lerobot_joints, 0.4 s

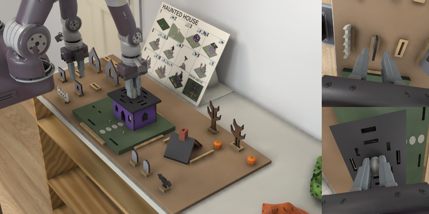R joints -5 29 50 80 -1 20 -84, 426 -156 140, 0 -1 -100, -100 0 0, 18. L joints -8 37 43 99 0 2 -82, 360 146 101, 0 0 -100, 100 1 0, 28. Torso joints 849. Base. Camera -428 -1518 1107, 49 69 -54, 81 -59 -2
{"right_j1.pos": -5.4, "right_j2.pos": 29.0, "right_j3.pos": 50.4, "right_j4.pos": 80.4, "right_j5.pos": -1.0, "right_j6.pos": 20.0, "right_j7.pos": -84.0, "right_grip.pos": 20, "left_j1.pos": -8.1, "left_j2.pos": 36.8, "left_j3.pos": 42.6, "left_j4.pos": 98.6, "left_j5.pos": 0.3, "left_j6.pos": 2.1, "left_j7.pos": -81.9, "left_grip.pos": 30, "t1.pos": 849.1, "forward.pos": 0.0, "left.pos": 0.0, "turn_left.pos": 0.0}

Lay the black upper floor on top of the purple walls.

{"right_j1.pos": -5.2, "right_j2.pos": 31.1, "right_j3.pos": 50.4, "right_j4.pos": 79.0, "right_j5.pos": 0.0, "right_j6.pos": 19.7, "right_j7.pos": -85.0, "right_grip.pos": 0, "left_j1.pos": -8.1, "left_j2.pos": 36.8, "left_j3.pos": 42.6, "left_j4.pos": 98.6, "left_j5.pos": 0.3, "left_j6.pos": 2.0, "left_j7.pos": -81.9, "left_grip.pos": 30, "t1.pos": 849.1, "forward.pos": 0.1, "left.pos": 0.0, "turn_left.pos": 0.0}
